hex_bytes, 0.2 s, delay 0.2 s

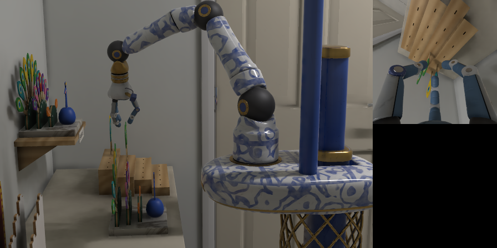R -230 376 1900, -1 98 21, -100 1 -8, 34, tips 0 -25 147, 21 12 147, -21 13 146. Base. Camera 1394, 0 20 98, 100 1 0

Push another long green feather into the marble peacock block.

7367F98518097E1802C21800800800800800800800800800800800800
